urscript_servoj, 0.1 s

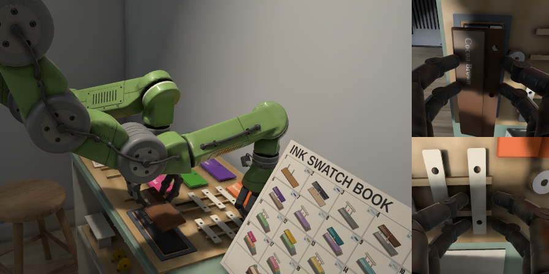R joints 1 19 27 55 135 127 134, 589 -205 764, 0 0 -100, 100 0 0, 25, tips 18 -21 146, 18 21 146, -18 21 146, -18 -20 146. L joints -45 -17 71 54 127 141 -9, 366 -91 818, -3 0 -100, 100 0 -3, 45, tips 18 30 145, 18 -31 146, -18 -31 146, -18 30 146. Torso joints 655. Base. Camera -11 -978 1368, 46 80 -38, 88 -48 5
servoj([0.0129, 0.3350, 0.4732, 0.9598, 2.3583, 2.2083, 2.3458]) # right
rq_move(204) # right
set_thumb([0.018, -0.021, 0.146]) # right
set_index([0.018, 0.021, 0.146]) # right
set_middle([-0.018, 0.021, 0.146]) # right
set_ring([-0.018, -0.020, 0.146]) # right
servoj([-0.7797, -0.2899, 1.2347, 0.9402, 2.2089, 2.4560, -0.1617]) # left
rq_move(164) # left
set_thumb([0.018, 0.030, 0.145]) # left
set_index([0.018, -0.031, 0.146]) # left
set_middle([-0.018, -0.031, 0.146]) # left
set_ring([-0.018, 0.030, 0.146]) # left
set_torso([0.655])
set_base([0.000, 0.000, 0.0000])

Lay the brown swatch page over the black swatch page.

servoj([0.0132, 0.3363, 0.4720, 0.9587, 2.3593, 2.2074, 2.3463]) # right
rq_move(203) # right
set_thumb([0.018, -0.020, 0.147]) # right
set_middle([-0.018, 0.021, 0.147]) # right
set_ring([-0.018, -0.021, 0.147]) # right
servoj([-0.7399, -0.1938, 1.2383, 0.7954, 2.2101, 2.5367, -0.2521]) # left
rq_move(195) # left
set_thumb([0.018, 0.019, 0.143]) # left
set_index([0.018, -0.014, 0.142]) # left
set_middle([-0.018, -0.015, 0.142]) # left
set_ring([-0.018, 0.015, 0.141]) # left
set_base([0.000, 0.000, -0.0001])
